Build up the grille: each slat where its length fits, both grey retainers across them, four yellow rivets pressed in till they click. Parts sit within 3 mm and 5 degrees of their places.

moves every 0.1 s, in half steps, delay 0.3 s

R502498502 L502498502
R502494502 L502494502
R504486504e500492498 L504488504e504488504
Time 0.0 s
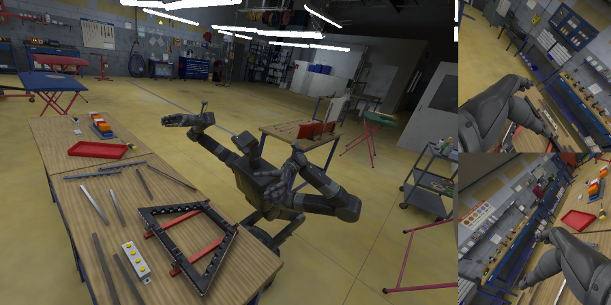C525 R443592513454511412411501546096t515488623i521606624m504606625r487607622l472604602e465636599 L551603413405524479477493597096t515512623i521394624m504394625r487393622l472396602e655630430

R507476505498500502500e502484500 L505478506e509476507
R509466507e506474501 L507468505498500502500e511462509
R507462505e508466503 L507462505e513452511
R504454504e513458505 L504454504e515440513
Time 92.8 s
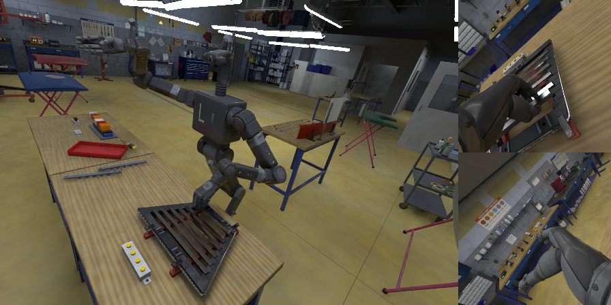C525 R357511501471511405404501529096t515488623i521606624m504606625r487607622l472604602e377557595 L495664444496600501578502563009t514464624i520439627m501442624r490460566l479461560e586635488

L500512498504502504500
L500516498
L502518500
L500516500
L500514502
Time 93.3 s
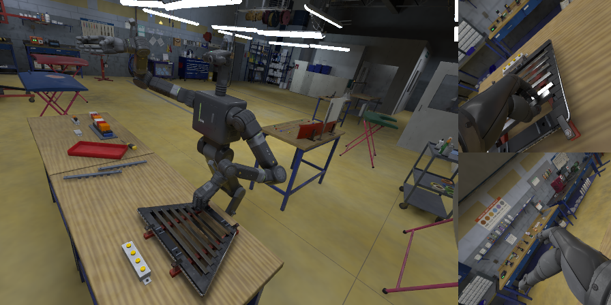C525 R357511501471511405404501529096t515488623i521606624m504606625r487607622l472604602e377557595 L495665443495600503578502563009t514464624i520439627m501442624r490460566l479461560e586635488

L500512500
L500516500
hold
hold
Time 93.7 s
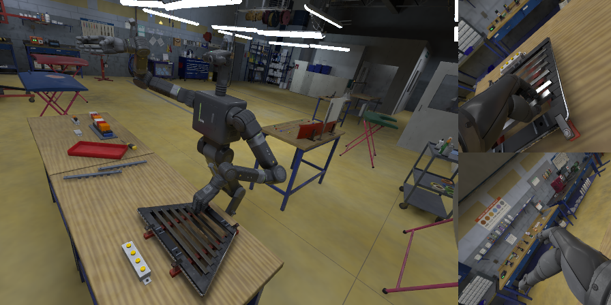C525 R357511501471511405404501529096t515488623i521606624m504606625r487607622l472604602e377557595 L495667443494600503578502562009t514464624i520439626m501442624r490460566l479461560e586636489

hold
L500500500
L500486500
L500476500
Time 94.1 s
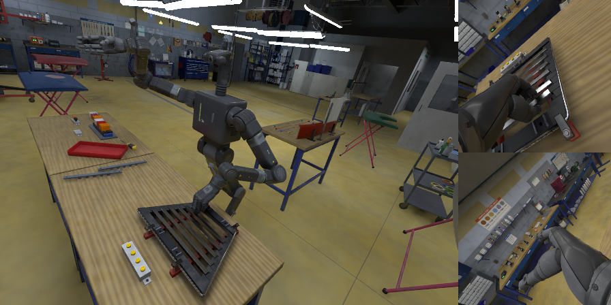C525 R358511502471511405404501529096t515488623i521606624m504606625r487607622l472604602e377557595 L495668443494600502578503562008t514464624i520439626m501442624r490460566l479461560e587636490

L500468500
L500478502
hold
hold
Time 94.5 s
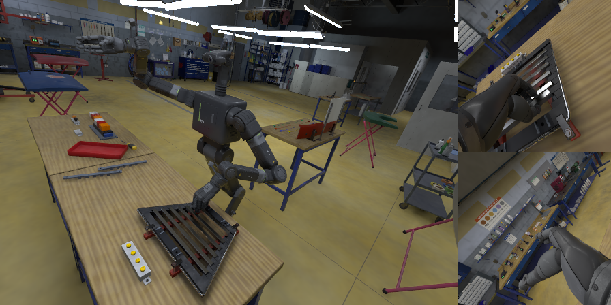C525 R357512501471511405404501529096t515488623i521606624m504606625r487607622l472604602e377557595 L495665443495600503578502562009t514464623i520439626m501442624r490460566l479461560e587635488

L500498500
hold
L500502500500502498500
L500508504498506498500
L503516506498508496500
L502522504
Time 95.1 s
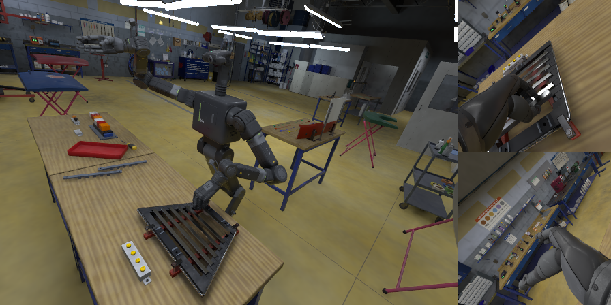C525 R357511501471511405404501529096t515488623i521606624m504606625r487607622l472604602e377557595 L496663443495600503578502562009t514464623i520439626m501442624r490460566l479461560e587635487

L500522502
L498520500
L500516500498500500500
L500514500
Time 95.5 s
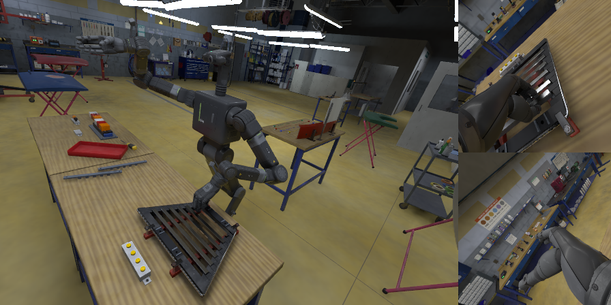C525 R357511501471511405404501529096t515488623i521606624m504606625r487607622l472604602e377557595 L496667444497600503581501559009t514464623i520439626m501442624r490460566l479461560e587634487

L502514502
Lm503511494
L502512500
hold
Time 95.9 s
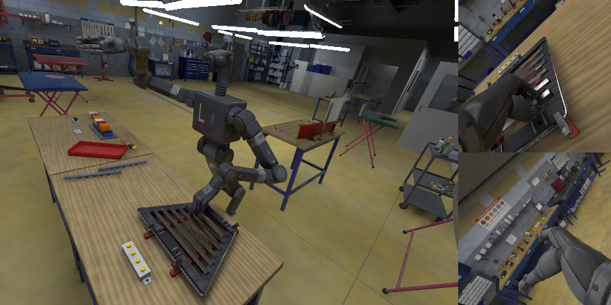C525 R357511501471511405404501529096t515488623i521606624m504606625r487607622l472604602e377557595 L496669444496600501581503559009t514464624i520439626m501442624r490460566l479461560e587635489

L500512500
L500510500
L500498500m501507497
L500484500
L500472498
L500468500m502510496
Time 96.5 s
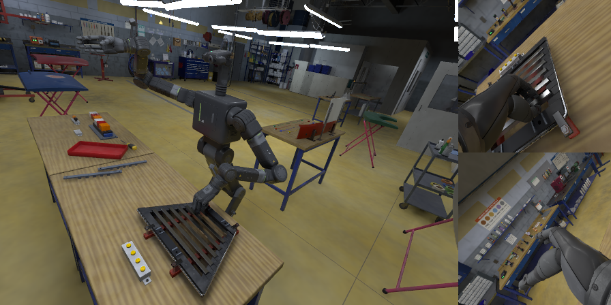C525 R358511501471511405404501529096t515488623i521606624m504606625r487607622l472604602e377557595 L496669444495600500580504559009t514464623i520439626m501442624r490460566l479461560e587635490

L500478502t501474487i500515495
hold
L500496500t502474488
Lm503511496
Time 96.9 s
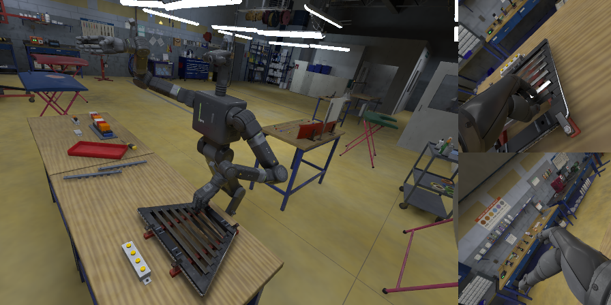C525 R357511501471511405404501529096t515488623i521606624m504606625r487607622l472604602e377557595 L496665444496600502581502559009t512461623i520437627m499438626r490460566l479461560e588634487

Lm503510496
L500502500
L498510502500502500500
L498518504
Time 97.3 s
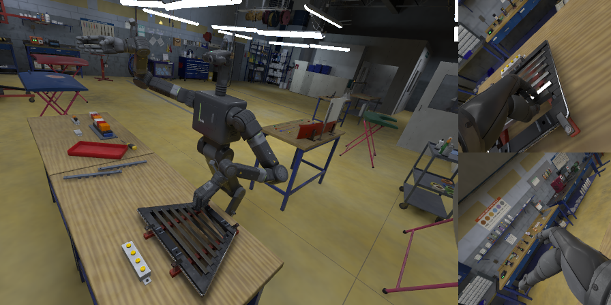C525 R357511501471511405404501529096t515488623i521606624m504606625r487607622l472604602e377557595 L496664444496600502581502559009t512461623i520437627m499438626r490460566l479461560e588634487

L498520502500502502500
L500518500
L500516500
L500514500
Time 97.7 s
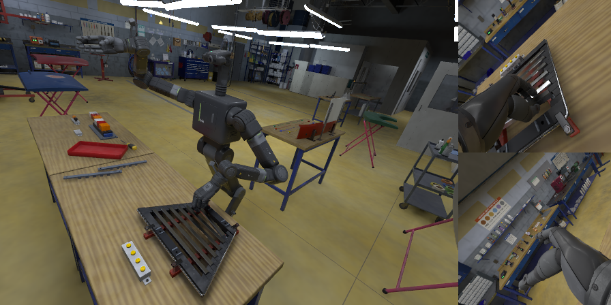C525 R357511501471511405404501529096t515488623i521606624m504606625r487607622l472604602e377557595 L496666444496600502581502558009t512461623i521437627m500438626r490460566l479461560e588634487

L500516502
L500516502m502508497
hold
L502516500
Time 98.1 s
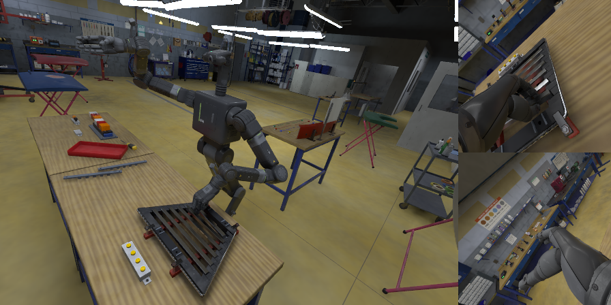C525 R357511501471511405404501529096t515488623i521606624m504606625r487607622l472604602e377557595 L496668444495600501581503558009t513461623i521437627m500438625r490460566l479461560e588635489

hold
hold
L500502502
L500488502
L500476500
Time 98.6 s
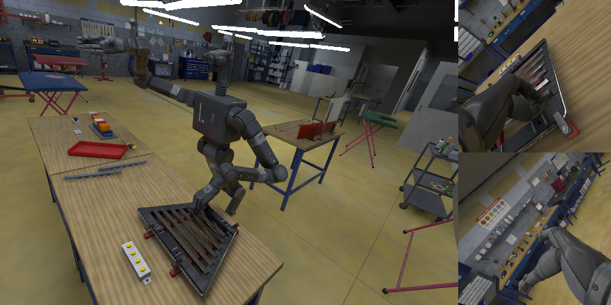C525 R358511502471511405404501529096t515488623i521606624m504606625r487607622l472604602e377557595 L496669444494600500581505558009t513461623i521437627m501438625r490460566l479461560e588635490

L500468500e497496486
L500478500
L500490502502500500500
Lm501508497
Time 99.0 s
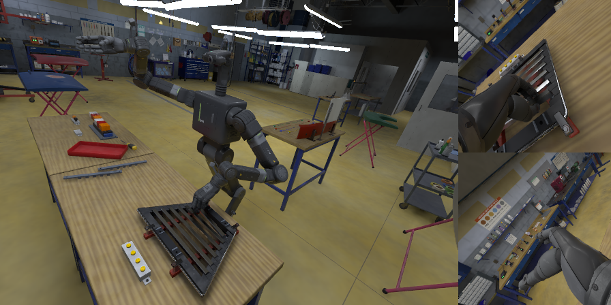C525 R357511501471511405404501529096t515488623i521606624m504606625r487607622l472604602e377557595 L496665444496600502581503558009t513461622i521436627m501437626r490460566l479461560e588634488

hold
Lm501507497
L500498500498500498500
L500496500493498495500
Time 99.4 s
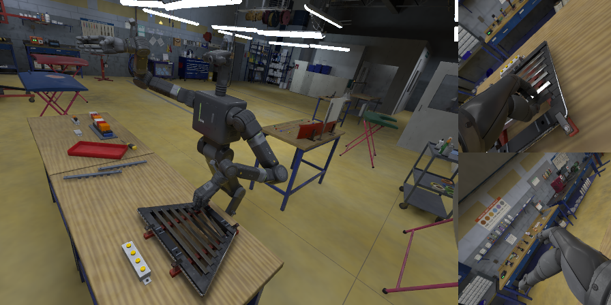C525 R357511501471511405404501529096t515488623i521606624m504606625r487607622l472604602e377557595 L496664445496600503581502558009t513460622i521436627m500437626r490460566l479461560e588634487

L500494502487496491500
L500494502485494487500
L502496504484494485500
L502496502487494489500
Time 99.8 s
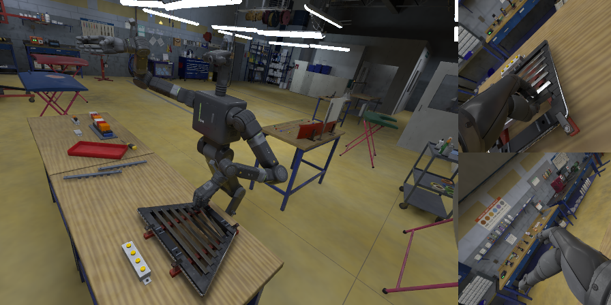C525 R357511501471511405404501529096t515488623i521606624m504606625r487607622l472604602e377557595 L496664444498600500581502559009t512460622i521436627m500436626r490460566l479461560e587634487

L502496502491496493500
hold
L500498500
hold
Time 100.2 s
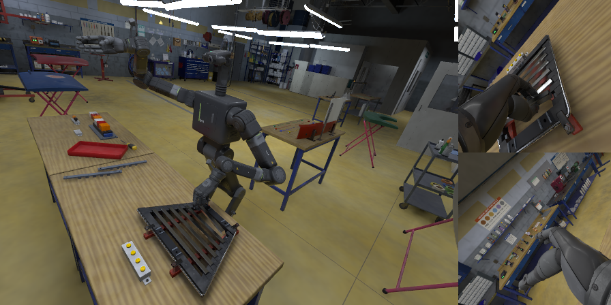C525 R357511501471511405404501529096t515488623i521606624m504606625r487607622l472604602e377557595 L497663445506599490578501562009t511459622i521436627m500435627r490460566l479461560e585636487

hold
L500498500
hold
L500490500
L500474500
L487458493498500502500
L466450481495502509500
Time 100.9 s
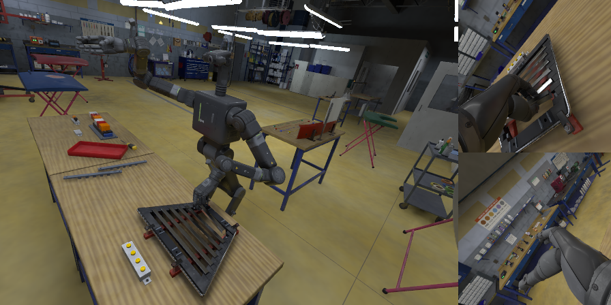C525 R357511501471511405404501529096t515488623i521606624m504606625r487607622l472604602e377557595 L497663445507599490578501562009t511459622i521436627m500435627r490460566l479461560e584636487

L438456466491504515500
L415474454488506521500
L398490448486506523500
L390496449486508525500
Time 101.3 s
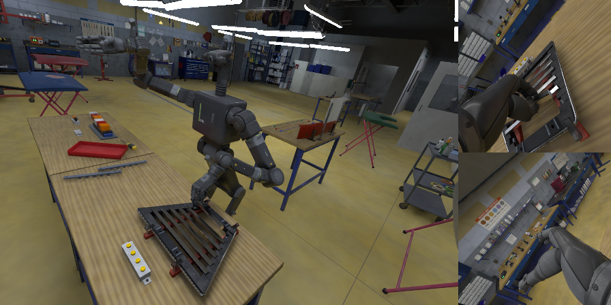C525 R357511501471511405404501529096t515488623i521606624m504606625r487607622l472604602e377557595 L492655442503599487578505562009t511459622i521436627m500435627r490460566l479461560e582636482

L387498453488508523500
L386500461490506521500
L383500471492506519500
L380498482496508517500
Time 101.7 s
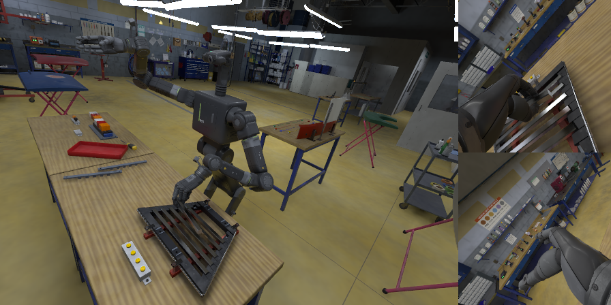C525 R357512501471511405404501529096t515488623i521606624m504606625r487607622l472604602e377557595 L472653432487597480579522557009t511459622i521436627m500434627r490460566l479461560e568642476

L377498492499508512500
L376498502501506506500
L377500514504506502500
L380504526506506497500
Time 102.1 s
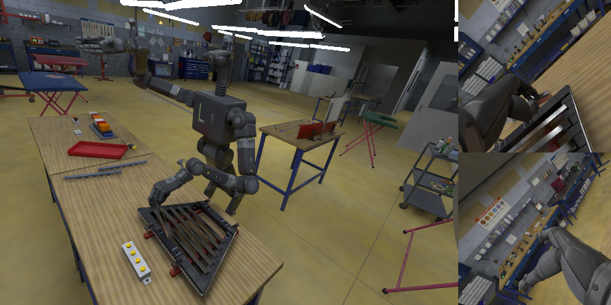C525 R357512501471511405404501529096t515488623i521606624m504606625r487607622l472604602e377557595 L448653426475594477579533552009t511459622i521436627m500435627r490460566l479461560e550646473

L383510534508506495500
L383516540509506493500e394476501
L392528541511506493500e414462480
L403542538511504491500e433454469
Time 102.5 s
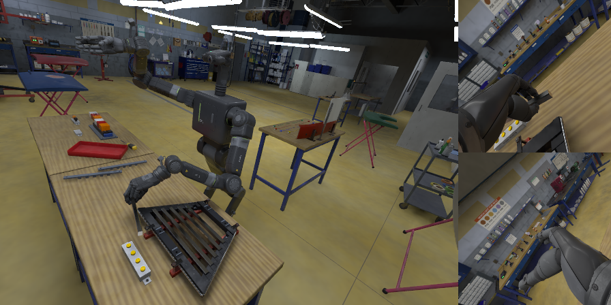C525 R357512501471511405404501529096t515488623i521606624m504606625r487607622l472604602e377557595 L420654430475595482581530550009t511459622i521436627m500435627r490460566l479461560e522645472

L428556527507502493500e449462475
L458560518506502495500
L481556510
L496544504
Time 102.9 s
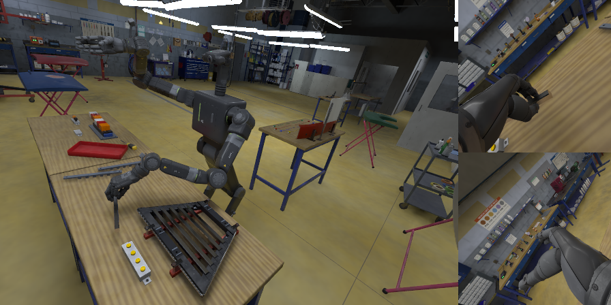C525 R357512501471511405404501529096t515488623i521606624m504606625r487607622l472604602e377557595 L402661438480597489584523549009t511459622i521436627m500434627r490460566l479461560e509639469

L502526502
L504512502
hold
hold
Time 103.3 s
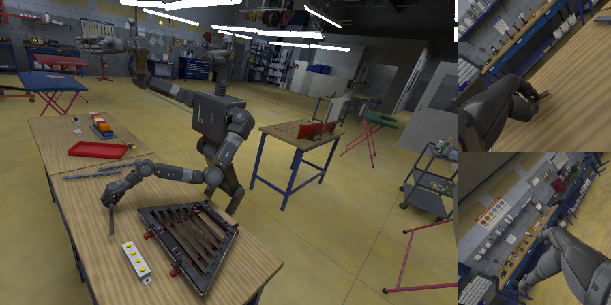C525 R357512501471511405404501529096t515488623i521606624m504606625r487607622l472604602e377557595 L398671439482598491585520549009t511459622i521436627m500434627r490460566l479461560e505637469

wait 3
L504496500
hold
L504496500
hold
hold
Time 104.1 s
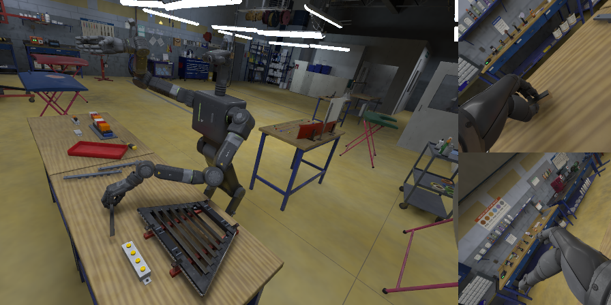C525 R357512501471511405404501529096t515488623i521606624m504606625r487607622l472604602e377557596 L398672439481598491585521549009t511459622i521436627m500434627r490460566l479461560e505638470

L502508500
L500518500498500500500
L500522502
L500518502
L502514500
L504512500
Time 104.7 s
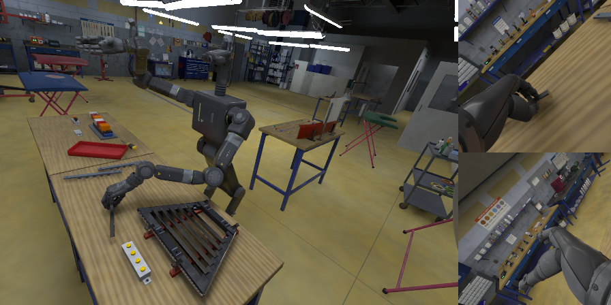C525 R357512501471511405404501529096t515488623i521606624m504606625r487607622l472604602e377557596 L398674439481598491585521549009t511459622i521436627m500434627r490460566l479461560e505638470

L504508500
hold
hold
hold
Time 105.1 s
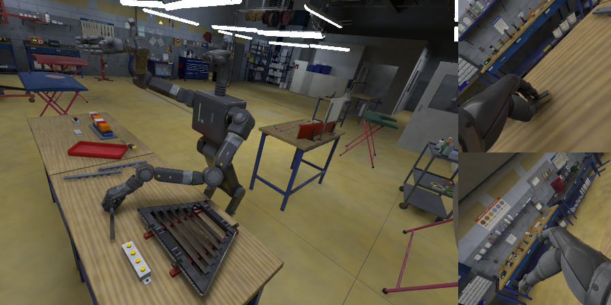C525 R357512501471511405404501529096t515488623i521606624m504606625r487607622l472604602e377557596 L398677439481598490585521549009t511459622i521436627m500434627r490460566l479461560e505639471

Lt501487495i500508498m501505498
Lt501500500i500501500m500501500
Lt500501500i500499500m500499500
Lt500501500i500498500m499498500
Lt500501500i499498500m499498500
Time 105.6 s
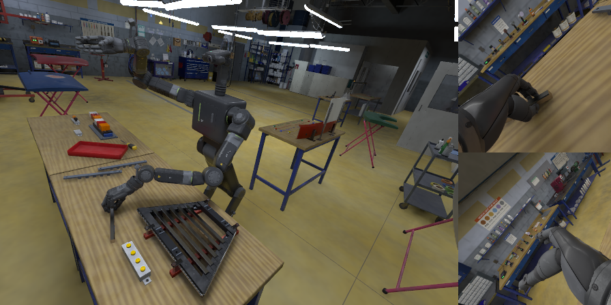C525 R357512501471511405404501529096t515488623i521606624m504606625r487607622l472604602e377557596 L398678440481598490585521549010t511460622i521436627m500434627r490460566l479461560e505639471

Lt500502500i499498500m499497500
Lt501512501i500493499m502493499
Lt503516501i502495498m504494499
Lt504518502i503497499m504498499
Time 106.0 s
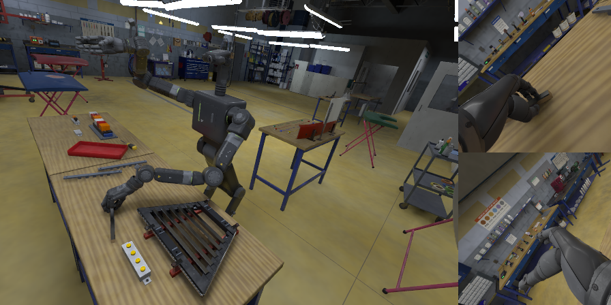C525 R357512501471511405404501529096t515488623i521606624m504606625r487607622l472604602e377557596 L398678440481598490585521549014t511462622i520433627m499432627r490460566l479461560e505639471

Lt505516501i503501499m504502499
Lt504513502m503504500
hold
L504496502t502509502
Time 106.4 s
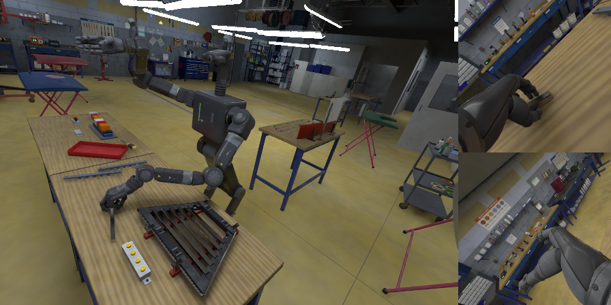C525 R357512501471511405404501529096t515488623i521606624m504606625r487607622l472604602e377557595 L398677439481598490585521548031t514474623i522428626m503427626r490460566l479461560e505639471

L504484502
L507464493t501505501
L512442479496504504500t499497500
L522442458496508504500t498492499
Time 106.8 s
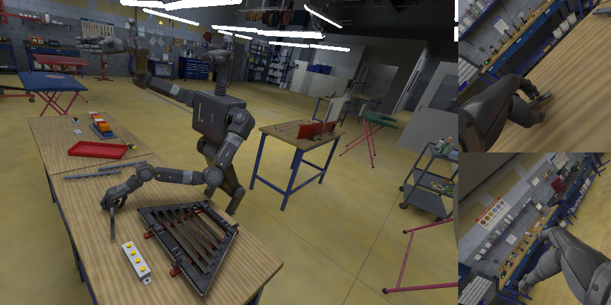C525 R357512501471511405404501529096t515488623i521606624m504606625r487607622l472604602e377557595 L398676440482598490585521549037t517482625i524430625m506430626r490460566l479461560e505639471

L532462437500512500500t498492499
L533484430503512492500
L526494439507510487500
L518496458507508487500
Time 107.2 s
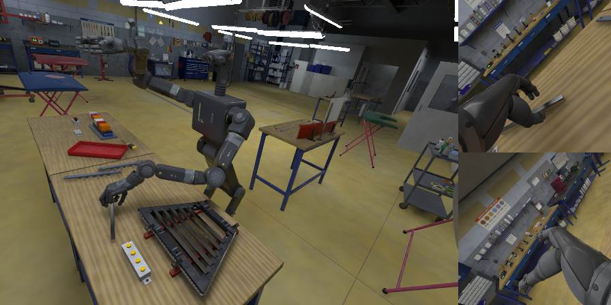C525 R357512501471511405404501529096t515488623i521606624m504606625r487607622l472604602e377557595 L400667434480597489586523545035t516480625i524430625m506430626r490460566l479461560e507637467

L512498475505504489500
L507498487501502494500
hold
L504498500
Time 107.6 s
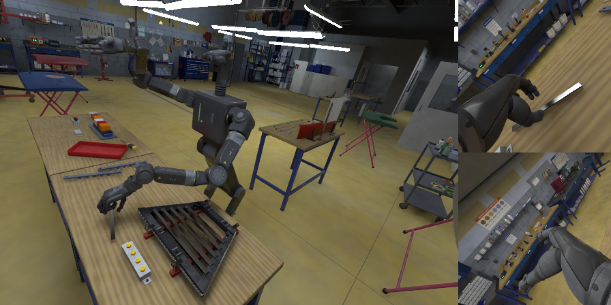C525 R357512501471511405404501529096t515488623i521606624m504606625r487607622l472604602e377557596 L405667423488599495591513540032t515477624i524430625m506430626r490460566l479461560e508630458

hold
hold
hold
hold
hold
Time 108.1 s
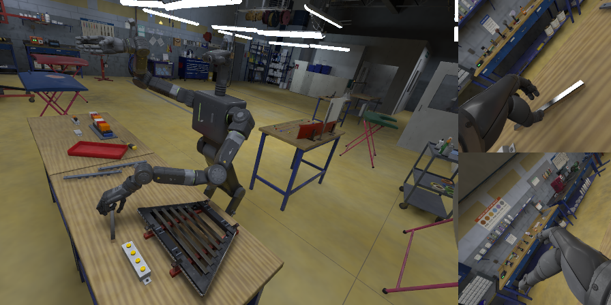C525 R357512501471511405404501529096t515488623i521606624m504606625r487607622l472604602e377557596 L406666422489599495591512540032t515477624i524430625m506430626r490460566l479461560e507629458

L502500502
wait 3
L502510500502498500500t500498500i500502500m501503499
L504522500i500501500m501502499r500500499
L504536500t500494499i500503500m500504499r500500498l500500499
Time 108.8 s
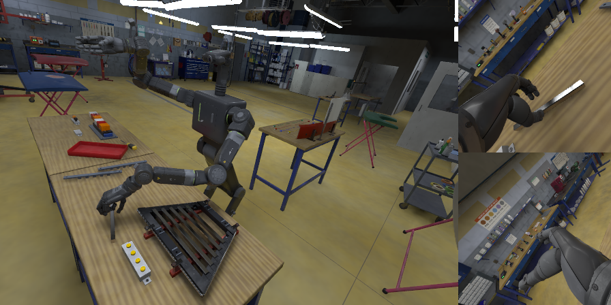C525 R357512501471511405404501529096t515488623i521606624m504606625r487607622l472604602e377557596 L406667422489599495591512540032t515477624i524430625m506430626r490460566l479461560e507629458

L504540500500498500500t500501500i500499500m500499500r500500499l501500500
L504534500t500497500i500502500m500502500
L502522500t500500501i500501500m500500501r500500501l500500501
Lt500498500m500501500
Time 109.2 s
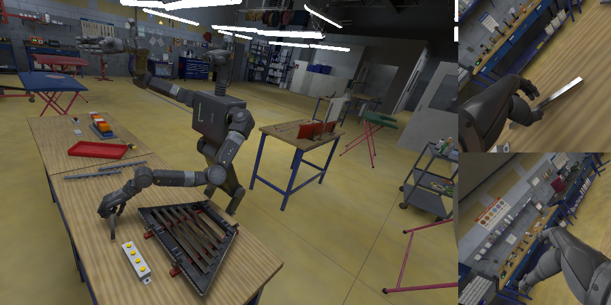C525 R357512501471511405404501529096t515488623i521606624m504606625r487607622l472604602e377557596 L406672422489599496591512541026t515473624i524432625m506433625r490460565l478461559e507630459

L502502502t499500500m500499500
hold
hold
Lt500501500
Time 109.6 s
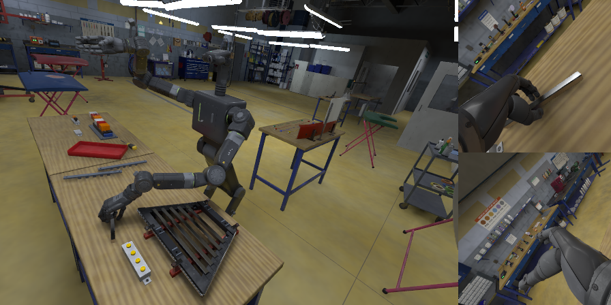C525 R357512501471511405404501529096t515488623i521606624m504606625r487607622l472604602e377557596 L406676422489599495590512541025t515473624i524433625m506433625r490460566l478461560e507631461

Lt500496500i498502500m499503500
hold
Li499502500
Lt500496500i500502500m499503500
Lt500496500i500502500m499503500
Lt501496500i500502500m499503500
Lt501495500i500502500m499504499
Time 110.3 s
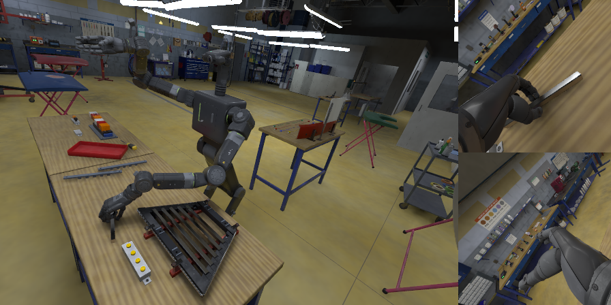C525 R357512501471511405404501529096t515488623i521606624m504606625r487607622l472604602e377557596 L406677422489599495590512541019t515469624i522435625m505435625r490460566l478461560e507631461

Lt501495500i500502500m499504499
Lt500495500i500502500
Lt500493499i499502500m500504499
Lt500490498
